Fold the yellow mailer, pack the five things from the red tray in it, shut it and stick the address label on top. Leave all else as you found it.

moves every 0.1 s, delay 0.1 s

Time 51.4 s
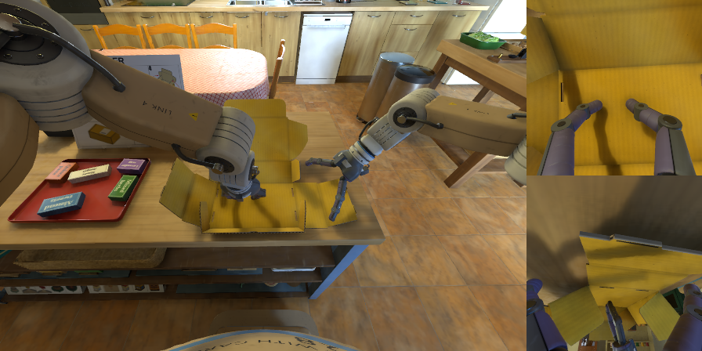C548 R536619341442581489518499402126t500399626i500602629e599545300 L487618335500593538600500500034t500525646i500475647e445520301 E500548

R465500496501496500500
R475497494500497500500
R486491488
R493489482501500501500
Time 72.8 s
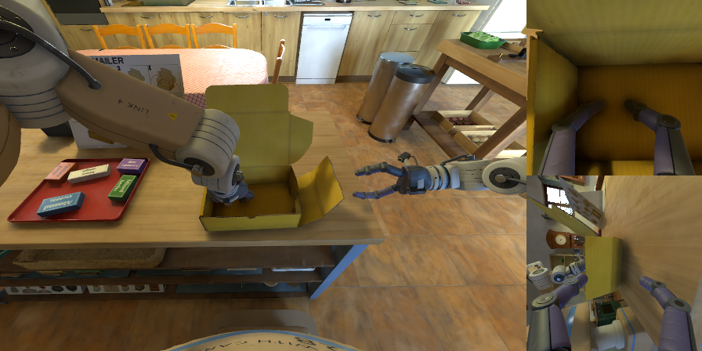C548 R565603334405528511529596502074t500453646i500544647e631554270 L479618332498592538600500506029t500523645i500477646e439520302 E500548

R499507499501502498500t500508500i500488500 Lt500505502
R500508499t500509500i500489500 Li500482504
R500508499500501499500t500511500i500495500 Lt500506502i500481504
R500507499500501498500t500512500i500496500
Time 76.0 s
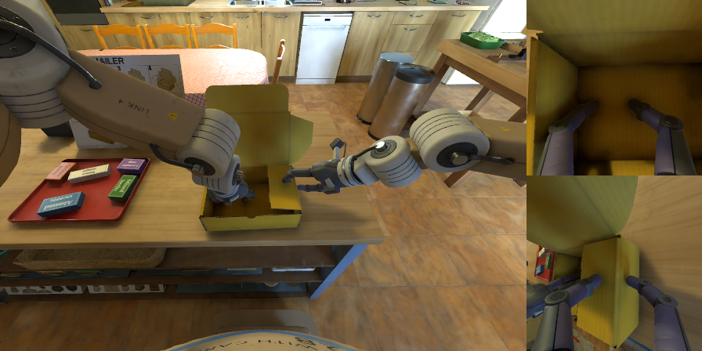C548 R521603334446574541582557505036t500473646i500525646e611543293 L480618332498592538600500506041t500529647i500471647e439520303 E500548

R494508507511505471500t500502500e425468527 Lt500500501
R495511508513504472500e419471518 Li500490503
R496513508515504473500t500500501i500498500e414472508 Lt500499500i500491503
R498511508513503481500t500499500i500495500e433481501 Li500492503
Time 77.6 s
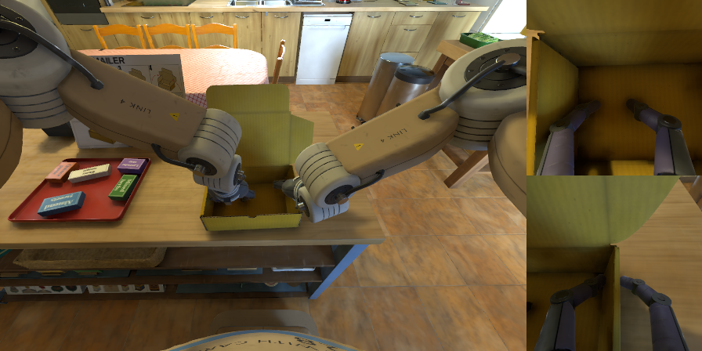C548 R521613344490568573599509505016t500481645i500514644e566530305 L480617332497592539600501506036t500525646i500472647e440520303 E500548

R501509503501500497500
R501510501500500496500 Lt500497499i500500501
R501509500500500495500
R500509500500500495500t500507498i500492497 Lt500499500
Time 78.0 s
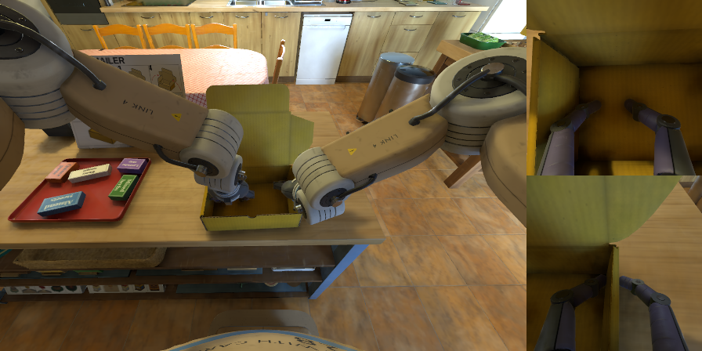C548 R522616346493567574600505505013t500483644i500513644e564531305 L480618332496592539600502506033t500523645i500473647e441520303 E500548

R500510500501500495500i500492498 Lt500500501i500500501
R500510500502500495500t500505499i500492498 Lt500501501i500501502
R500510501503500495500t500504500i500492498 Lt500502501
R500509501503500496500t500504499i500491497 Li500502501
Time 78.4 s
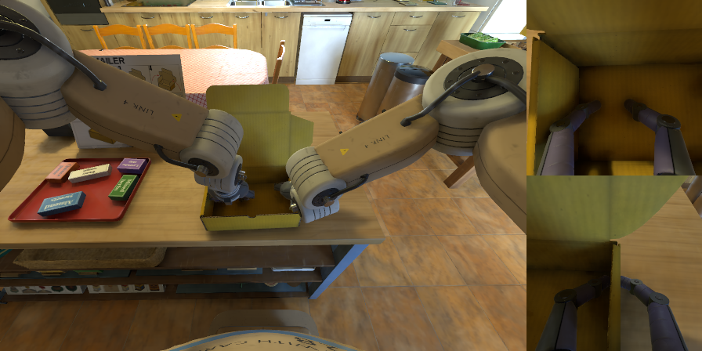C548 R522617345497569572600499505006t500488643i500511644e561531305 L480618333496592539600502506033t500523645i500473647e441520303 E500548

R500508501 Lt500503501
R500508501504500498500t500505499i500491497
Lt500503501
Lt500504501i500502500
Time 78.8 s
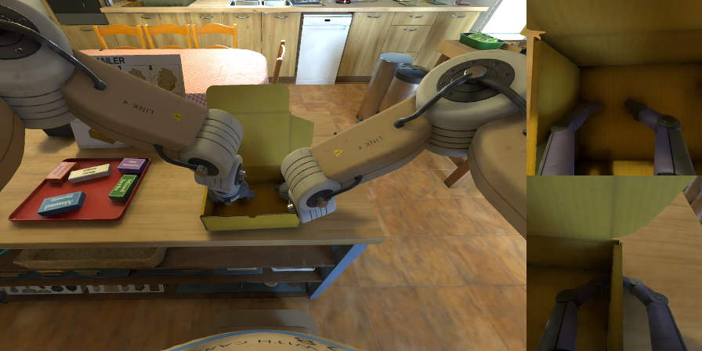C548 R522617345499569572600495506005t500488644i500510644e559532305 L480618333496592539600502506033t500523646i500473647e441520303 E500548

Rt500506498i500490497
Lt500504501
Rt500505498i500491497 Lt500505501i500503500
R500506501503501500500t500502499i500496498
R500504501503501501500t500499500i500501500 Lt500506502
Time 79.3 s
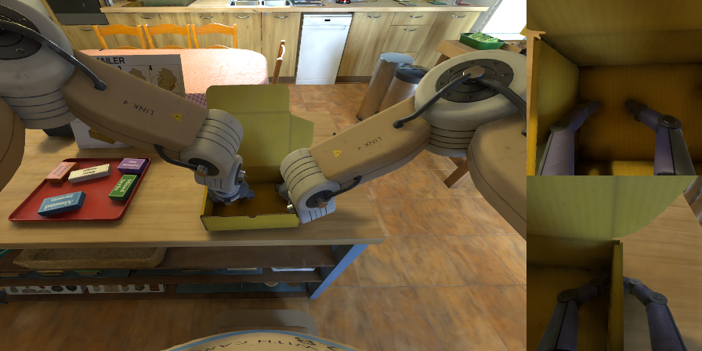C548 R522617345499569572600495506005t500489644i500510645e560532305 L480618333496592538600502506033t500524645i500474647e441520303 E500548

R500498501504501503500t500497500i500503500
R500492501504501504500t500496500i500504500 Lt500506502i500503500
R500479500501501503500t500486501i500514501 Lt500507502
R500466498497500501500t500487501e508468495 Li500504500
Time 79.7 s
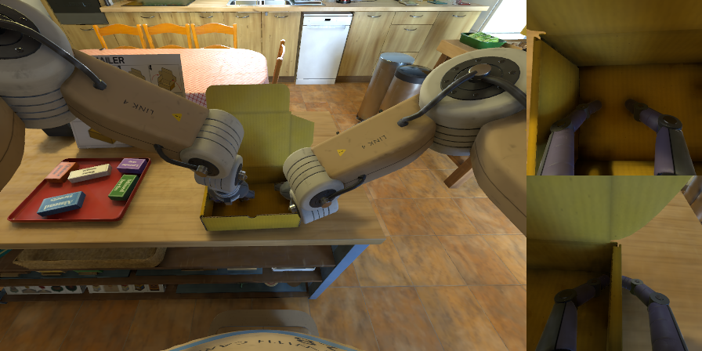C548 R522615345497568573600499504013t500484644i500514645e562529304 L480617332496592538600502507033t500524645i500474647e441520302 E500548

R501456492489500500500i500511501e514453490 Lt500508503
R501452485482500499500i500505501e520449486
R505456480478500500500t500492501i500510501 L499491499
R511466478477499503500 L499467500i500504499
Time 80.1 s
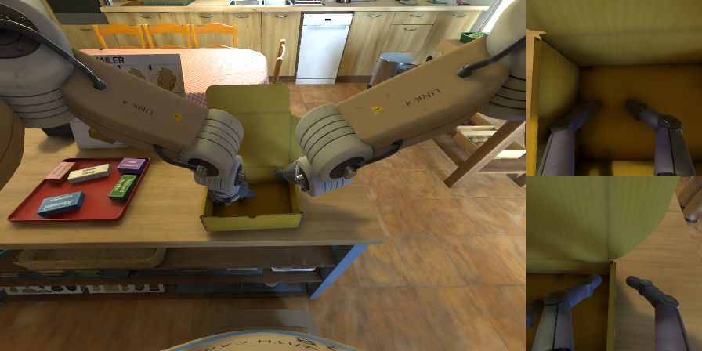C548 R523598341497580560600500504038t500472645i500527646e570511300 L479618332496592538600502506033t500525646i500475647e440519302 E500548

R525476483479498509500 L497448501500498497500t500502500i500501499
R541481490482497515500t500498500 L492444498500494497500t500497499i500497500
R550486497485497518500 L481457496500485494500t500508498i500484500
R551488500487497519500 L468470494499476491500t500521499i500473500
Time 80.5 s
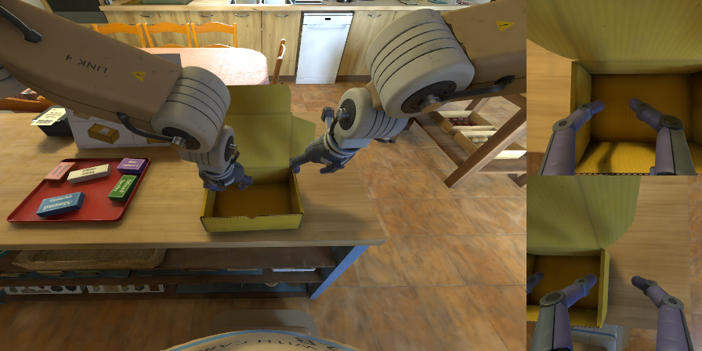C548 R535589335483591537599516505052t500465646i500534647e600510292 L477599332498593538599497512037t500530647i500476647e431506297 E500548

R539490500490498515500 L455482492498467488500t500531499i500465500
R522493500493499509500 L447490490499461486500t500522500i500473500e451497490
R507497499 L442495489499457485500t500514499e451496485
R501499499 L443496490499457486500i500494499e454495481
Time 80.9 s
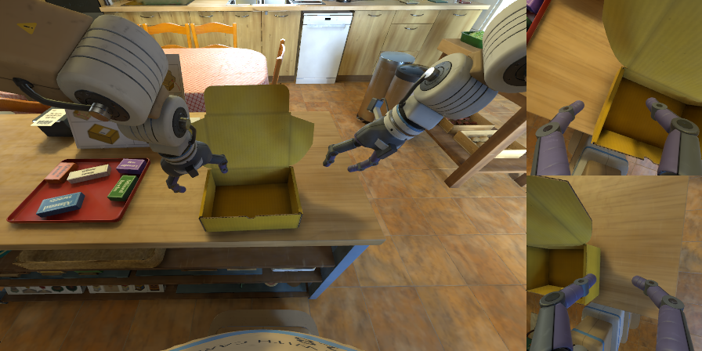C548 R548586335466591525594534504053t500465646i500534647e615515284 L458592328497593535580481556104t500560646i500440647e411503292 E500548

R501499499500500500500 L443498492499457486500t500503500e453501480
L445501495499458487500e453508480
L443504497499456486500
L443506499499456487500t500499500
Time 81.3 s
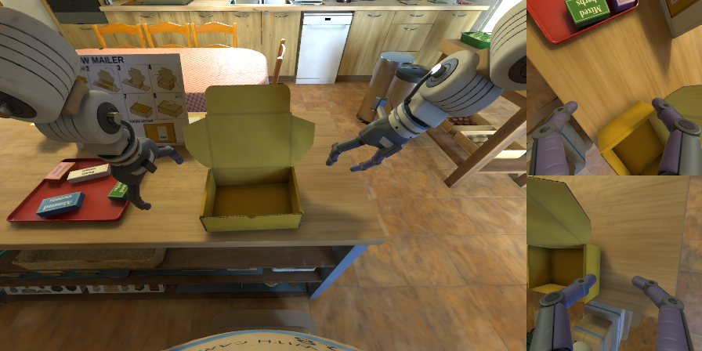C548 R549586335466591525594534504053t500465646i500534647e616516284 L435592326496595532527470591112t500565646i500437647e391506283 E500548

L444507500500457488500
L444507500500457488500
L444507500500457488500
L445507500500457489500e476517477
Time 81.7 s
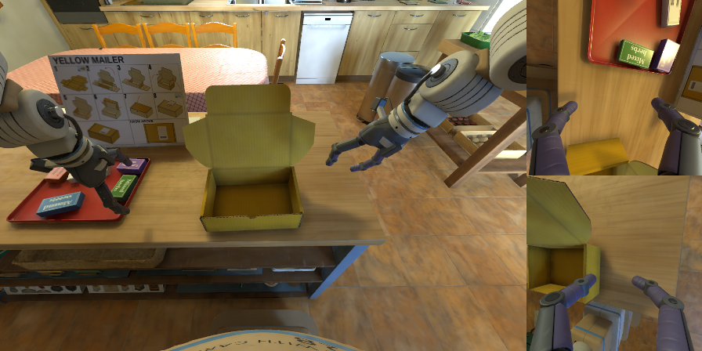C548 R549586335466591525594534504053t500465646i500534647e616516284 L415595326495596529470471591111t500564646i500436647e378513275 E500548

L445507500501456489500e480515478
R500499499 L446506501501457490500
L444506501501457490500
L445507500501457491500
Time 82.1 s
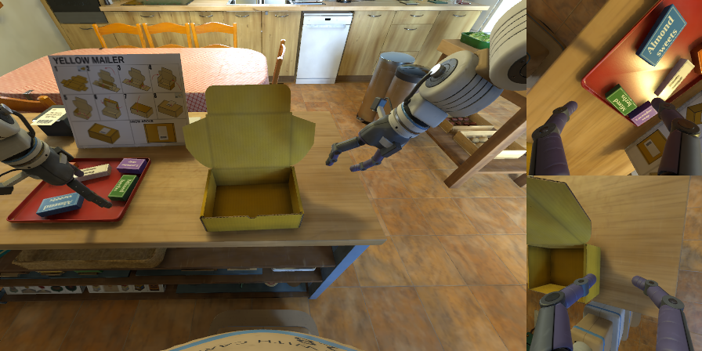C548 R549586335466591525594534504053t500465646i500534647e616516284 L389599327495597525414483548111t500564646i500436647e367522263 E500548

L445507500501456491500
L446506500501457491500
L453505500501463493500
L466503500501472495500
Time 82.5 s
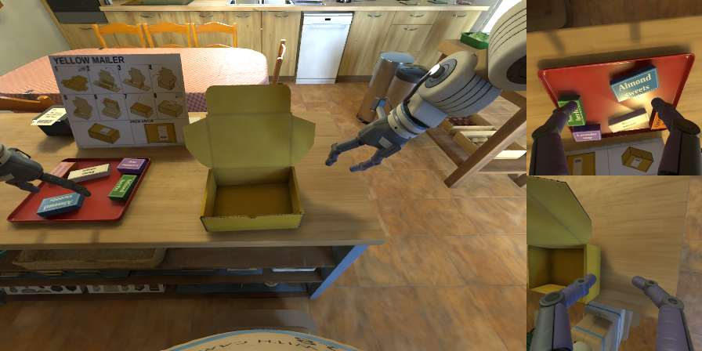C548 R549586335466591525594534504053t500465646i500534647e616516284 L366602327494597522401497489111t500564646i500436647e365527259 E500548

L480500501501483498500
L491499500501492499500
L498498500
L501498499500499501500
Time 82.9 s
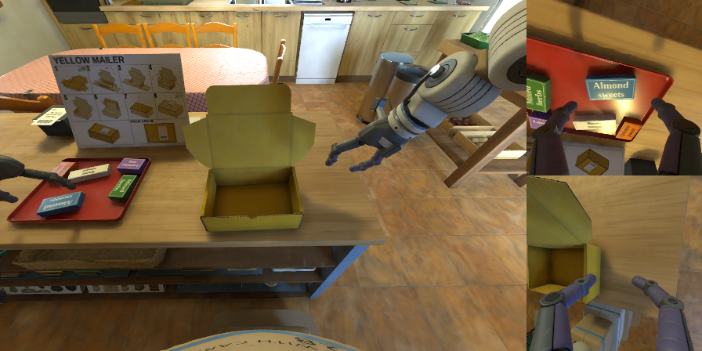C548 R549586335466591525594534504053t500465646i500534647e616516284 L358603327494598521405501468111t500564646i500436647e365527260 E500548

L502498500500500501500
hold
L501498499
hold
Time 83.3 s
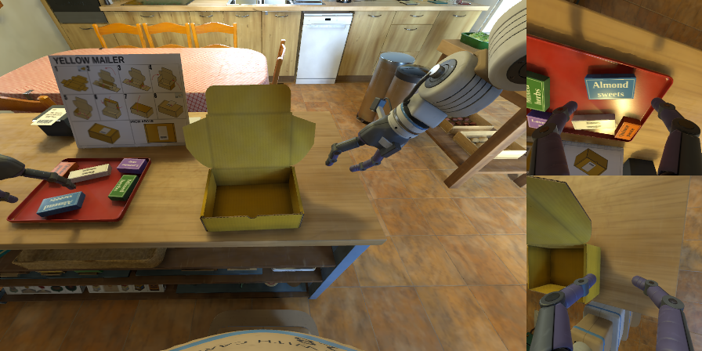C548 R549586335466591525594534504053t500465646i500534647e616516284 L358603328493597521405500468111t500564646i500436647e365527260 E500548

R501499498
R503500498 L501498498
R503500498
L501498498
hold
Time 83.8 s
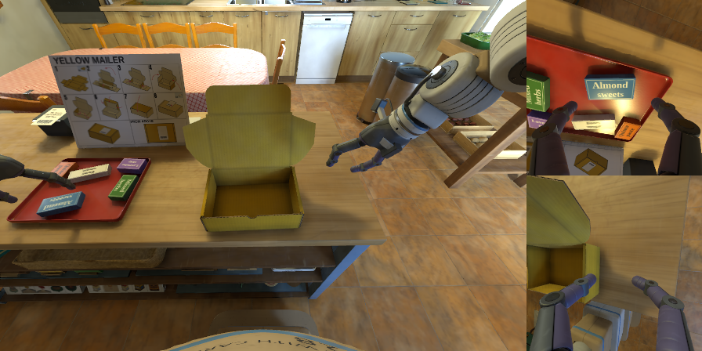C548 R550586335466591525594534504053t500465646i500534647e617516284 L358603327493597521405500468111t500564646i500436647e365527260 E500548

hold
L503513501500501500500
L505527503500502500500
L504530502
L502524500
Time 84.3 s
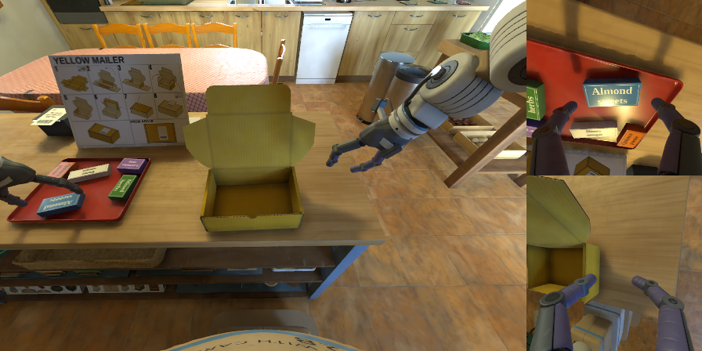C548 R550586335466591524594534504053t500465646i500534647e616516284 L359612329493598521405500469111t500564646i500436647e365530262 E500548

L501515499
L501507498
hold
hold
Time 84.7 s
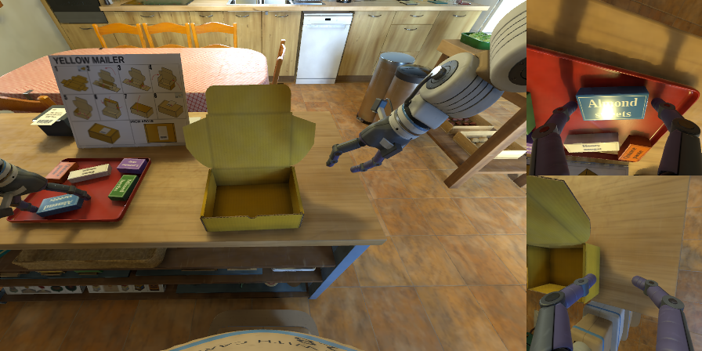C548 R550586335466591525594534504053t500465646i500534647e617516284 L359617328493598521405500469111t500564646i500436647e365532262 E500548

hold
Lt500489500i500512500
Lt500492501i500512502
Lt500498500i500503500
Lt500501500i500503500
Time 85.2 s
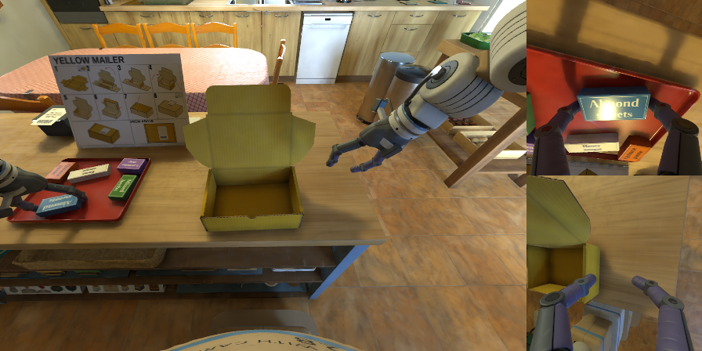C548 R550586335466591525594534504053t500465646i500534647e617516284 L359617328493597521405500469096t500557647i500445647e365532262 E500548

Li500498499
Lt500498499
Lt500495500
Lt500487500i500521500
Lt500475499i500540496
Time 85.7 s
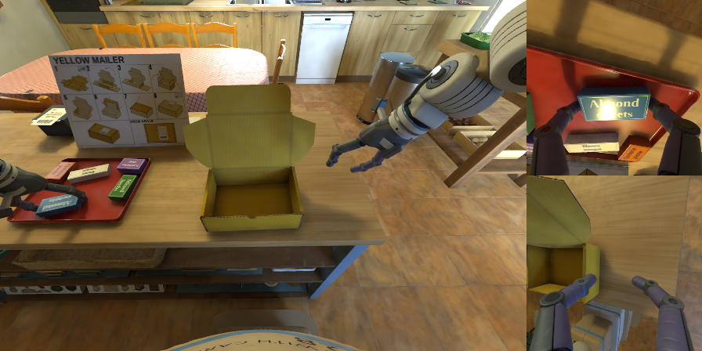C548 R550586335466591525594534504053t500465646i500534647e617516284 L359617328493597521405500469095t500555646i500444647e365532262 E500548

Lt500467496i500552490
L502491499t500469497i500545492
L504478499t500473498i500540494
L505468500t500478499i500532497
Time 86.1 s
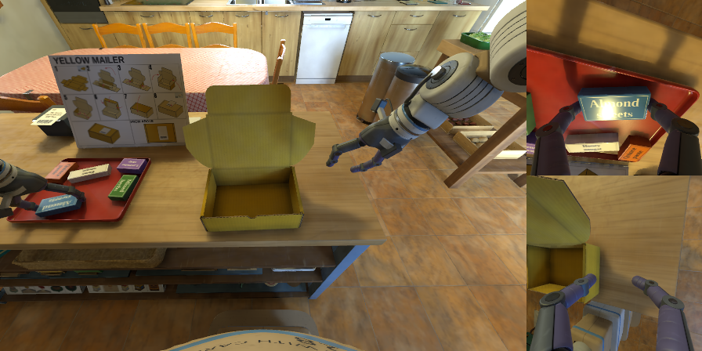C548 R550586335466591524594534504053t500465646i500534647e617516284 L360615328493597521405500469088t500553646i500448647e365531261 E500548

L506465499t500484500i500524499
L505471499t500489500i500517499
L504481499t500492500i500512500
L502490499t500494500i500509500
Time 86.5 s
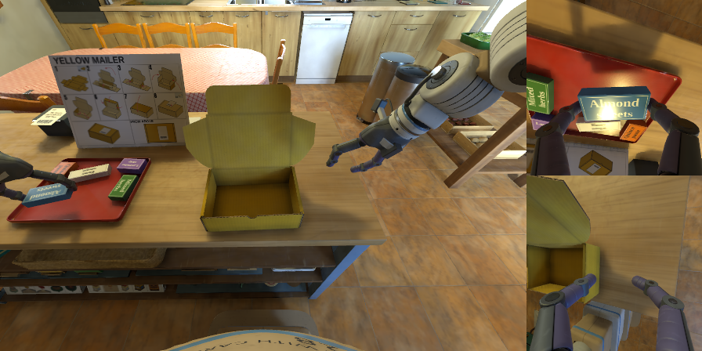C548 R550586335466591525594534504053t500465646i500534647e616516284 L361603329493597522405500469090t500554646i500447647e365528261 E500548

Lt500495500i500508500
L501498499
Lt500494500i500509500
Lt500493501i500510501
L516496498500506500500
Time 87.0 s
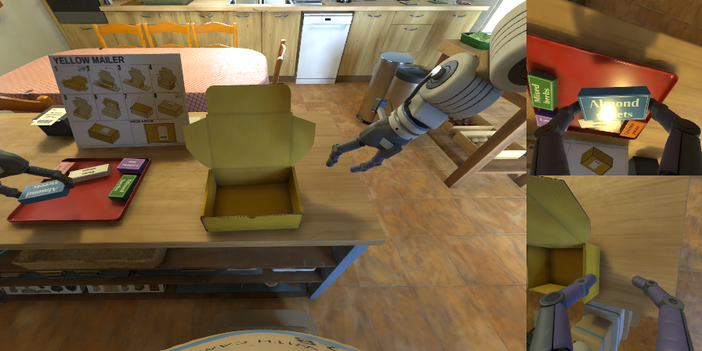C548 R550586335466591524594534504053t500465646i500534647e617516284 L361602329493597521405500469091t500554646i500447647e365527261 E500548

L542492497499515500500t500492501i500511501
L562489497498522501500t500490500i500514500
L569488496497525501500t500486500i500520499e512483516
L570488496497526500500t500486500i500521499e515480519
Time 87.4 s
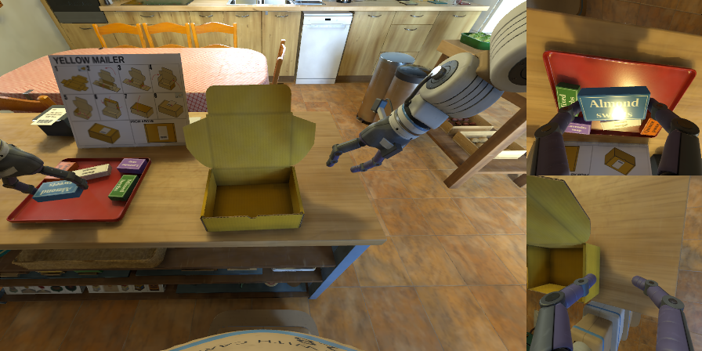C548 R550586335466591525594534504053t500465646i500534647e617516284 L379599328497598521400499491090t500554646i500447647e368524264 E500548

L568488495497526499500e518482522
L569489495497526499500t500488500i500518500e521483525
L568489496497525499500t500490500i500515500e527478527
L568489497497525499500t500491500i500513500e532477528
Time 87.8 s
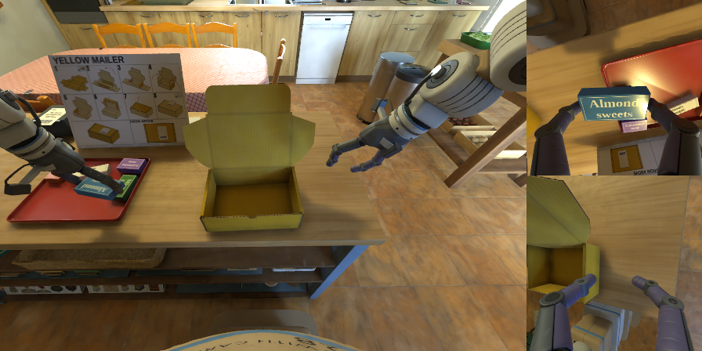C548 R550586335466591525594534504053t500465646i500534647e616516284 L407595326503598517404499527090t500554646i500448647e376516273 E500548

L569489497498526499500t500492500i500512500e537480529
L568490497498526499500t500493500i500511500e538485528
L569491498499526499500i500510500e542489529
L569494501500525498500i500509500e544493528
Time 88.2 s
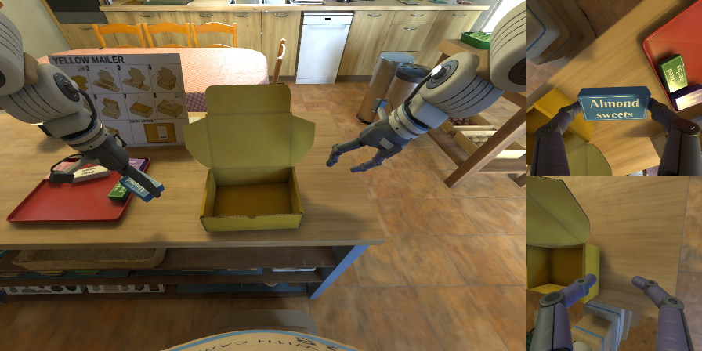C548 R550586335466591525594534504053t500465646i500534647e616516284 L435592326509599512420500560090t500554646i500447647e391508285 E500548

L568497503500525497500t500494500
L567498504501525497500
L567498504501525497500t500493501
L568499505502525497500
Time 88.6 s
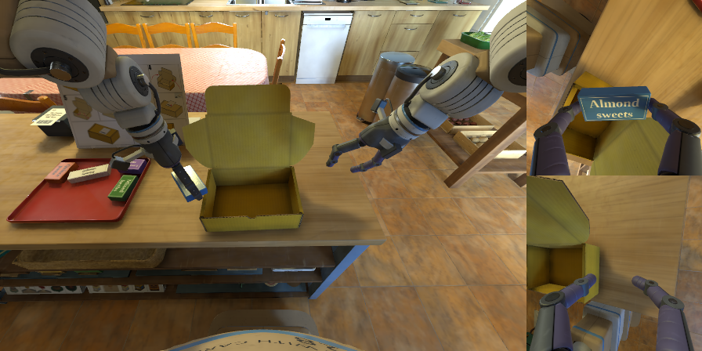C548 R549586335466591524594534504053t500465646i500534647e616516284 L463591327514599508447501585091t500554646i500447646e411507294 E500548

L568499505502525496500t500494501i500508501
L565501504502524497500t500493500i500509500
L559504504502522497500t500492500i500511500
L548512504502518497500t500490500i500514500
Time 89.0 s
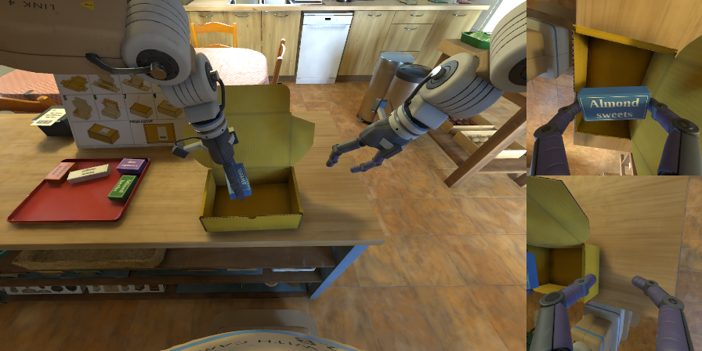C548 R549586335466591525594534504053t500465646i500534647e616516284 L491592329520598503479501598090t500554646i500447646e434510298 E500548

L533523503502513498500
L518534501501507499500t500492500i500513500
L506542500t500493500i500512500
L500542500501500499500i500511501
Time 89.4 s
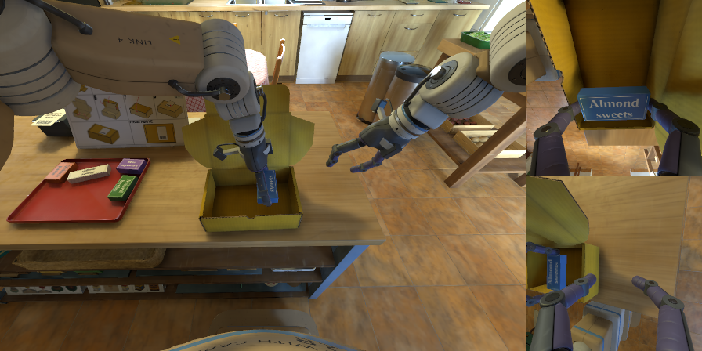C548 R549586335466591525594534504053t500465646i500534647e615516284 L503601330522598500495501600090t500554646i500447646e443516300 E500548

L497536500t500494501i500509501
L497524499i500508501
L498512499t500493500i500509500
L499504499t500490500i500514500
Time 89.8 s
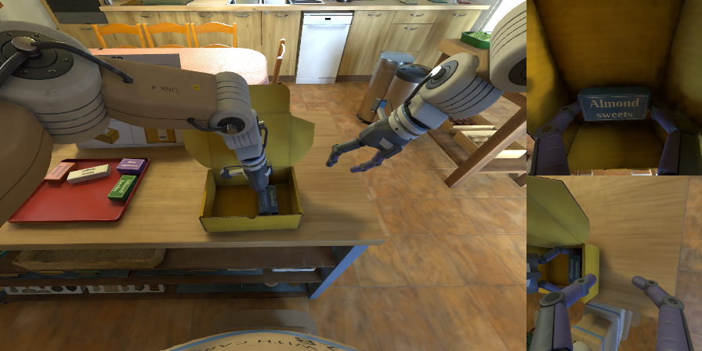C548 R549586335466591525594534504053t500465646i500534647e616516284 L504616330522597500496501600091t500554646i500447647e444526302 E500548

Lt500488500i500517500
Lt500494500i500509500
Lt500501500i500499500
Lt500503500i500498500
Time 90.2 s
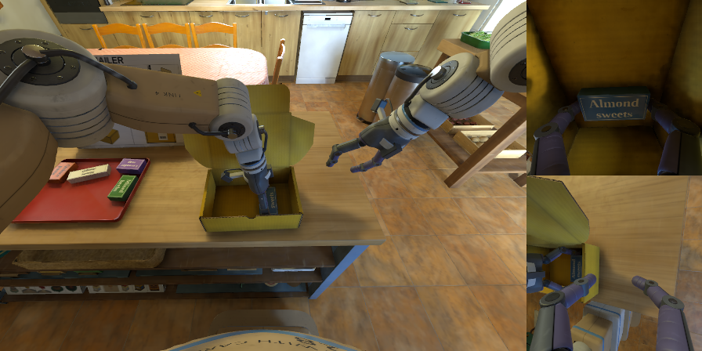C548 R549586335466591525594534504053t500465646i500534647e616516284 L504617330522597501495500600090t500554646i500447647e444527302 E500548

Lt500504500i500496500
Lt500506500i500494500
Lt500504500i500495500
hold
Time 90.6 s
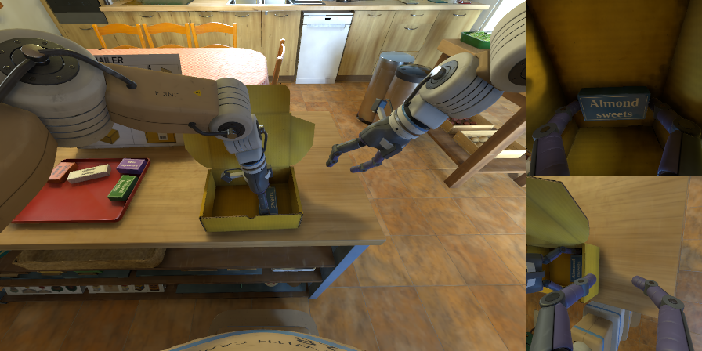C548 R549586335466591525594534504053t500465646i500534647e616516284 L504617330522597501495500600103t500560646i500441647e444527302 E500548

hold
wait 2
L499487498
L499467498
L497451499e497468492
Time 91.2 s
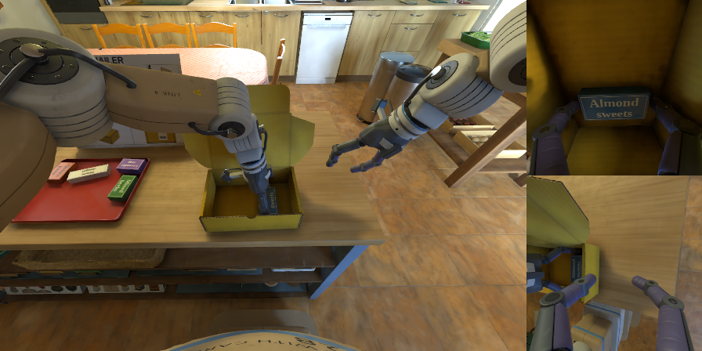C548 R549586335466591524594534504053t500465646i500534647e616516284 L504614330522597501495500600104t500561646i500440647e443523302 E500548

L495449498500499500500
L486456497499495500500t500486500i500512500
L473465496499490500500
L458478495498485500500i500512500
